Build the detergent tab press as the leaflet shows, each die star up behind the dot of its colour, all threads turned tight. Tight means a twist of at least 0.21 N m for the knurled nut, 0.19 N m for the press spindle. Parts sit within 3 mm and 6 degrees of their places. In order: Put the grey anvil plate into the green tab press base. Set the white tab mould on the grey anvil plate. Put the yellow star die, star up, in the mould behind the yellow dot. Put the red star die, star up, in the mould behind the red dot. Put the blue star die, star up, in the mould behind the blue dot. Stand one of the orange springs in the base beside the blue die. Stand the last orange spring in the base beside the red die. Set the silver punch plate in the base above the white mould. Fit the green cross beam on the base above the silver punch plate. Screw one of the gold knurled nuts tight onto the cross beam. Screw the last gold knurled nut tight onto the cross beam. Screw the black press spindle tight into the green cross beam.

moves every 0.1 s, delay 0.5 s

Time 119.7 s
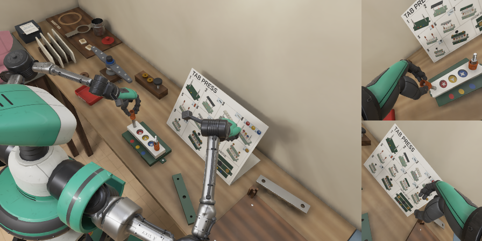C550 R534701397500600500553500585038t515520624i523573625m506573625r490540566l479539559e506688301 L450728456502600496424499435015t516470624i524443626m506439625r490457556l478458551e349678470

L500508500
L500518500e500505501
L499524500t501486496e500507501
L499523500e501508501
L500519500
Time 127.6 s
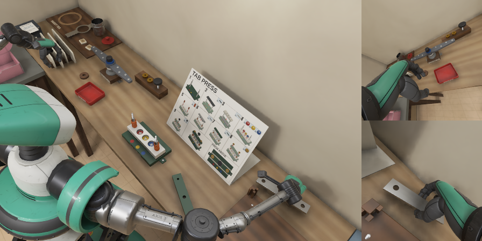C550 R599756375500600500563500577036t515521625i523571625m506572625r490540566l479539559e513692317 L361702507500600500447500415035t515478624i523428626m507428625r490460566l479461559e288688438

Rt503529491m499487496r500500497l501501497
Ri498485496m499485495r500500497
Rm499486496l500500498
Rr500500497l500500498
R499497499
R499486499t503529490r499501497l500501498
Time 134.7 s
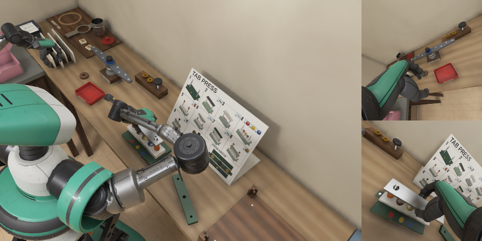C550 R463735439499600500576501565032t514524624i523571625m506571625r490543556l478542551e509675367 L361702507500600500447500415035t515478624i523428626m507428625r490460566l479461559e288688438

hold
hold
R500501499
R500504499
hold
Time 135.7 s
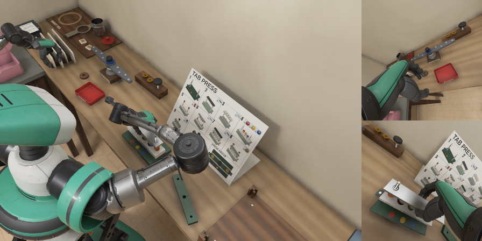C550 R463739439499600500576501565032t515524624i523571625m506571625r490543556l478542551e509675368 L361702507500600500447500415035t515478624i523428626m507428625r490460566l479461559e288689438

Rt500499500m500501500
Rt500499500i500502500m500502500
R500499500t500498500i500502500m500502500
Rt500494500i500506500m500505500r500499501l500499501
Rt500492500i500507500m500506500r500500503l501497503
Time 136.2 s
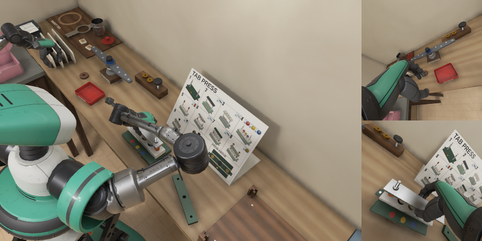C550 R463740439499600500576501565035t515522625i523572626m506572625r490543556l478542551e509676368 L361702507500600500447500415035t515478624i523428626m507428625r490460566l479461559e288688438

Rt500495500i500504500m500504500r500499504l500499504
Rr500497504l500499503
R500499500r500498505l500500505
R500493500r499500504
R500487499r500501503l501500504
R499485499r500500502
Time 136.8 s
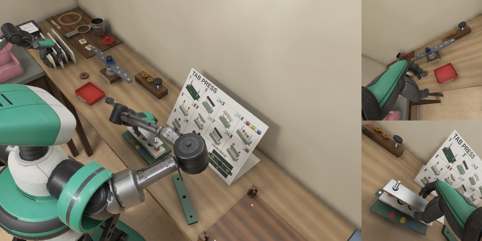C550 R463739439499600500576501565050t515514625i523579625m506579625r490542559l478540553e509676368 L361702507500600500447500415035t515478624i523428626m507428625r490460566l479461559e288689438

R499487500
R500492500r500499501
hold
Rr500500501
hold
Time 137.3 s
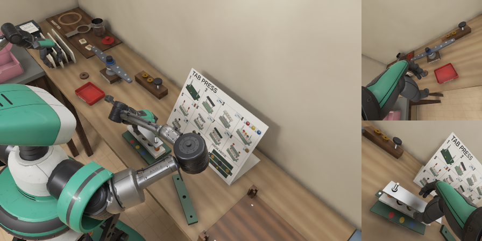C550 R463735439499600501576501565050t515514625i523579625m506579625r490541565l479539559e509674367 L361702507500600500447500415035t515478624i523428626m507428625r490460566l479461559e288688438

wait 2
R507489500t500497500i500503500m500503500
R517479501500498500500
R533478503500496499500
R547481504500494499500e511500464
R554484504500494500500e510502462
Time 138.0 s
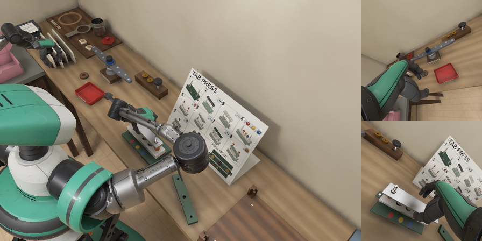C550 R463733439499600500576501565050t515514625i523579625m506579625r490540566l479539559e509673367 L361702507500600500447500415035t515478624i523428626m507428625r490460566l479461559e288689438

R555486504500494500500
R555487505500493499500
R553488505500493499500
R544490504500495499500
R532493502500496499500
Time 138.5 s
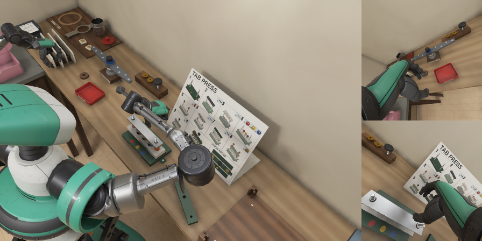C550 R482723441499600500571500570056t515511625i523582625m506582625r490540566l479539559e513673352 L361702507500600500447500415035t515478624i523428626m507428625r490460566l479461559e288688438

R517495501
hold
hold
hold
hold
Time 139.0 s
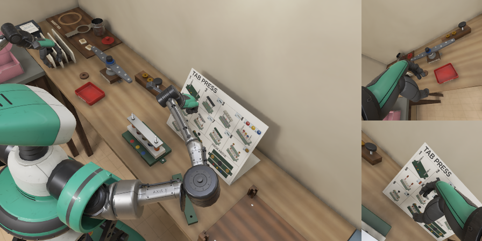C550 R507718443500600500563500578056t515511625i523582625m506582625r490540566l479539559e515676341 L361702507500600500447500415035t515478624i523428626m507428625r490460566l479461559e288688438

hold
B499501497
B498505488
B496509474
B493514460
B491517449
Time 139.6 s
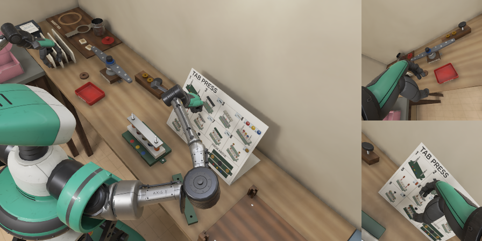C550 R508717443500600500563500578056t515511625i523582625m506582625r490540566l479539559e515676341 L361702507500600500447500415035t515478624i523428626m507428625r490460566l479461559e288688438

B489521439
B489523432
B488525427
B488526425
B488526426
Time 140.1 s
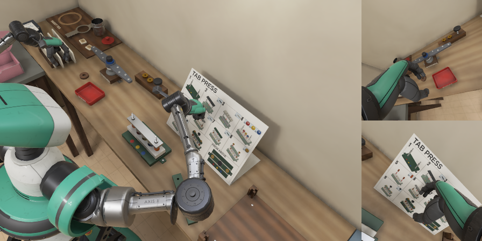C550 R511717430500600500571500570056t515511625i523582625m506582625r490540566l479539559e506676328 L372702510500600500437500422035t515478624i523428626m507428625r490460566l479461559e291688450

B489524429
B489521436
B490518444
B492515455
B495511467
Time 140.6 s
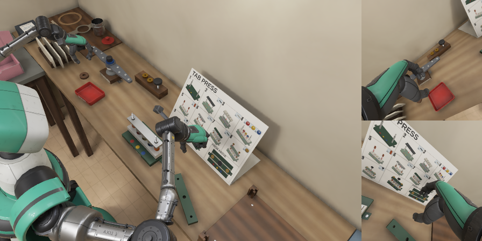C550 R511717398500600500587500549056t515511625i523582625m506582625r490540566l479539559e479676300 L398702512500600500419500442035t515478624i523428626m507428625r490460566l479461559e305688476

B497507481
hold
hold
hold
L500499499
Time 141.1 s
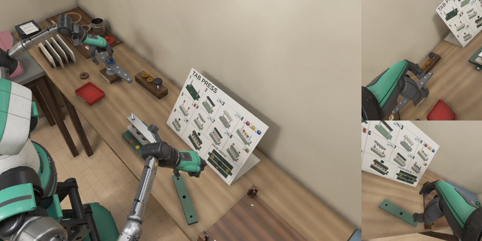C550 R505717375500600500595500531056t515511625i523582625m506582625r490540566l479539559e456676286 L417702508500600500409500458035t515478624i523428626m507428625r490460566l479461559e319688491

hold
hold
hold
hold
R500514499
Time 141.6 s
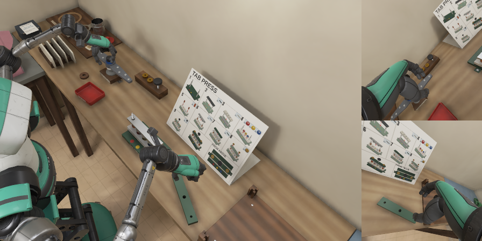C550 R505717374500600500595500530056t515511625i523582625m506582625r490540566l479539559e454676285 L419702508500600500409500459035t515478624i523428626m507428625r490460566l479461559e320688492

R500530498
R500544497
R499551497
R499555496500501500500e501515499
R500554496e501513499
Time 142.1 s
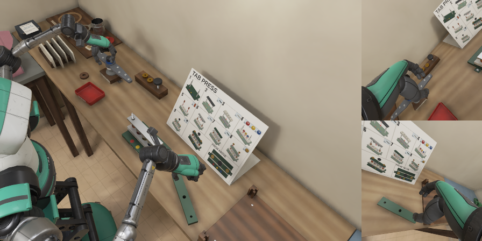C550 R505719374500600500595500530056t515511625i523582625m506582625r490540566l479539559e454677285 L418702508500600500409500459035t515478624i523428626m507428625r490460566l479461559e320688492

R499544497e501512500
R499532498e501510501
R500517499e501505501
hold
hold
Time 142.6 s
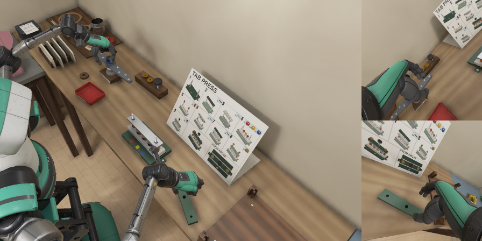C550 R505746372500600500596500529056t515511625i523582625m506582625r490540566l479539559e455685284 L418702508500600500409500459035t515478624i523428626m507428625r490460566l479461559e320688492

hold
R497504505
R496510510501499500500
R497515508
R499515503
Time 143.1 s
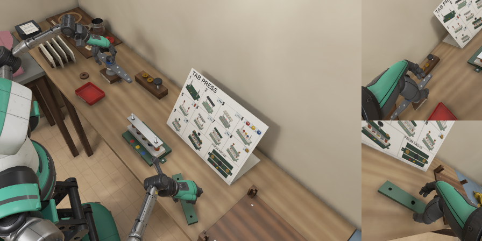C550 R505755372500600500596500529056t515511625i523582625m506582625r490540566l479539559e455688284 L419702508500600500409500459035t515478624i523428626m507428625r490460566l479461559e320688492

R500510500
R500503500
hold
Rt500503500i500497500m500497500
Rt500505500i500495500m500495500
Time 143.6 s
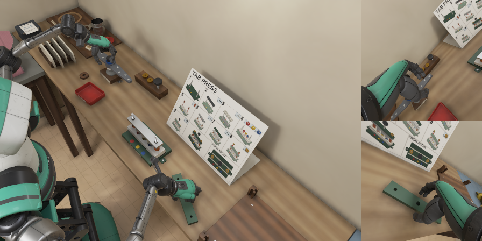C550 R504761375500600501595500530056t515511625i523582625m506582625r490540566l479539559e457690287 L419702508500600500409500459035t515478624i523428626m507428625r490460566l479461559e320688492

Rt500505500m500495500
Rt500504500i500495500m500495500
Rt500504500i500495500m500495500
Rt500505500i500495500m500495500
Rt500505500i500495500m500495500
Rt500505500i500495500m500499500
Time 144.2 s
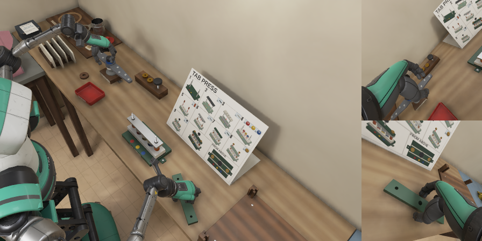C550 R504761375500600501595500530049t515515625i523579625m506578625r490540566l479539559e457690287 L418702508500600500409500459035t515478624i523428626m507428625r490460566l479461559e320688492

Rt500505500i501500500m500501500
Rt501511498i500495499m500495499r500500499l500500499
Rt502522494i499489497m499489496r500500497l500500497
Rt503529490i498484496m499484495
Rr500500497l501500497
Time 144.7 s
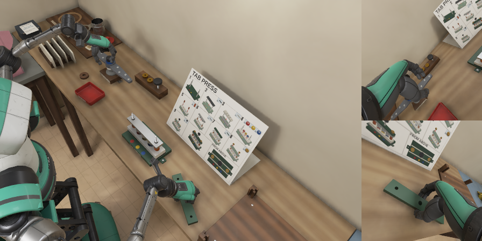C550 R504761375500600501595500530036t515521625i523572626m506572626r490540566l479539559e457690287 L419702508500600500409500459035t515478624i523428626m507428625r490460566l479461559e320688492

Rt503530490i498483496m500484495r500500497l501501498
Rr500500497l501501498
Rr500500497l500500498
hold
R500498500r500501497l500500498
R500487500500499500500
R500472501500498500500
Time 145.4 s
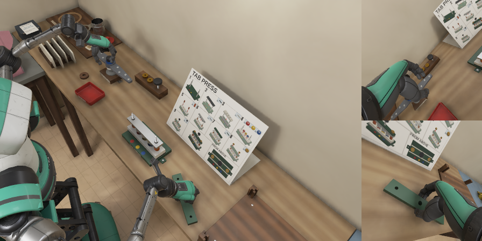C550 R504761375500600501595500530032t515523625i524570625m507570625r490540561l479540555e457690287 L418702508500600500409500459035t515478624i523428626m507428625r490460566l479461559e320688492

R499458507500497500500r499501498l500501499e499484499
R496452516500495500500e502482505
R494454528500494500500e507484515
R493461536500494500500e511485526
R493466542500494500500r500502499l500501499e512485531
R492468544500494500500e511484534
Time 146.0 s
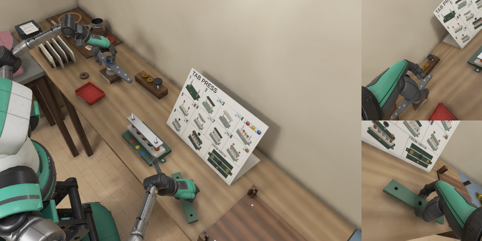C550 R504754375500600501595500532032t515523625i524570626m507570625r490541558l479540552e456687286 L419702508500600500409500459035t515478624i523428626m507428625r490460566l479461559e320688492

R490471545500494500500
R488473545500494500500
R485474546501493499500
R481477545501493499500e503489537
R475482543500494500500e501489538
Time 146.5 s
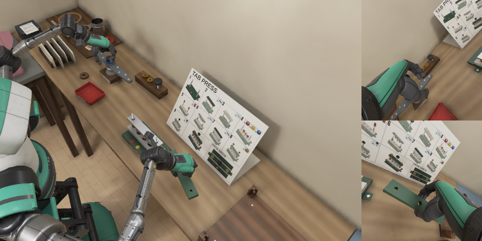C550 R501733393500600500591500542032t515523625i524570626m507570625r490543556l478542551e462678299 L419702508500600500409500459035t515478624i523428626m507428625r490460566l479461559e320688492

R470485542500494500500e499491537
R465491539501493500500e498492533
R461494536501493500500
R459500533501494500500
R461502531501495500500
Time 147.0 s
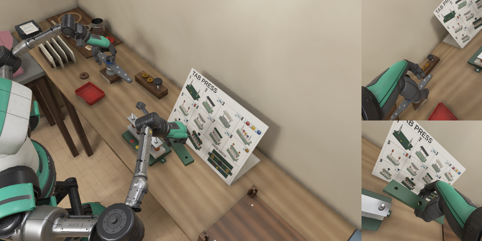C550 R493720417500600500585500553032t515523625i524570626m507570625r490543556l478542551e464672320 L419702508500600500409500459035t515478624i523428626m507428625r490460566l479461559e320688492

R471509522500496500500
R484514512
R494510504500499500500
hold
hold
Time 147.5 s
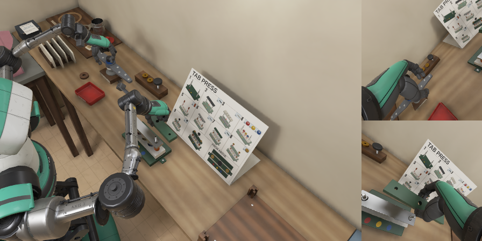C550 R473718437500600501578500562032t515523625i524570626m507570625r490543556l478542551e463670337 L419702508500600500409500459035t515478624i523428626m507428625r490460566l479461559e320689492

hold
hold
hold
R495502497e500498497
R490504495501499500500e500497497
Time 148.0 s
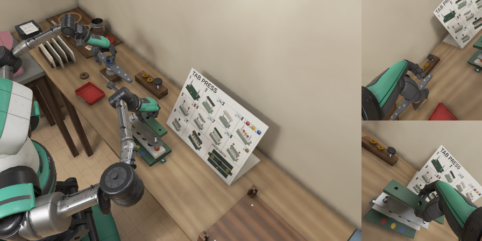C550 R467722442500600500576500565032t515523625i524570626m507570625r490543556l478542551e462672341 L419702508500600500409500459035t515478624i523428626m507428625r490460566l479461559e320689492

R488504495
R490505495
R495502497
R498500498500500501500
hold
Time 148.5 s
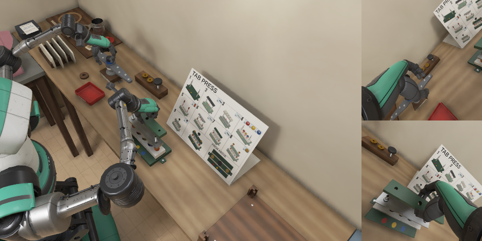C550 R465723442500600501576499565032t515523625i524570626m507570625r490543556l478542551e462671340 L419701508500600500409500459035t515478624i523428626m507428625r490460566l479461559e319688492

hold
R500499500
hold
hold
R500499500
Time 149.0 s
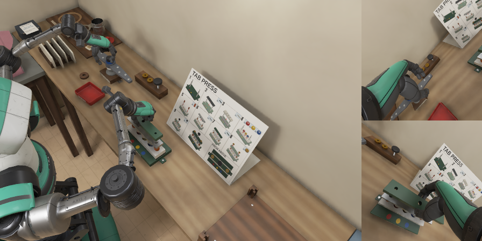C550 R463725440499600501576500565032t515523625i524570626m507570625r490543556l478542551e463672339 L419702508500600500409500459035t515478624i523428626m507428625r490460566l479461559e319688492

R500501500500499499500
R499504500
R499505500500500500500
R500505500
R500503500
hold
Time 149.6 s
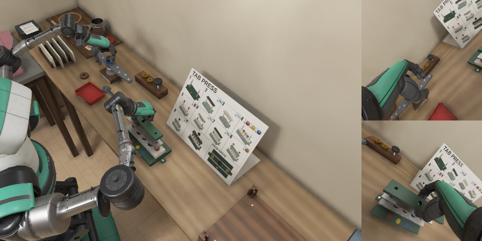C550 R463725440500600501575499566032t515523625i524570626m507570625r490543556l478542551e463672339 L419702508500600500409500459035t515478624i523428626m507428625r490460566l479461559e319688492

hold
hold
R500506499
R500512499
R501515499
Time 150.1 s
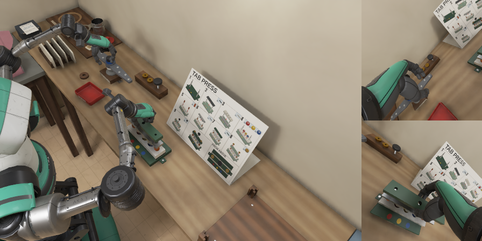C550 R463728440500600501575500566032t515523625i524570626m507570625r490543556l478542551e463673339 L419702508500600500409500459035t515478624i523428626m507428625r490460566l479461559e319688492

R500513500
R500508500
hold
hold
hold
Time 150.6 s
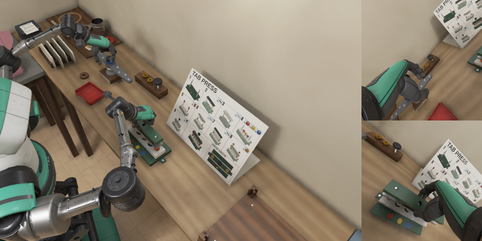C550 R463733440500600501575500566032t516523625i524570626m507570625r490543556l478542551e463676339 L419702508500600500409500459035t515478624i523428626m507428625r490460566l479461559e319688492

R500501500t501516496i499492498m499493498
Rt501500500i500500501m500499500
Rt500499500i500501500m500501500
Rt500499500i500502500m500502500
Rt500499500i500502500m500502500
Rt500498500i500503500m500503500
Rt500492500i500507500m500507500r500498504l500498503
Rt500493499l500499503
Rt500496499r500498507l501497504
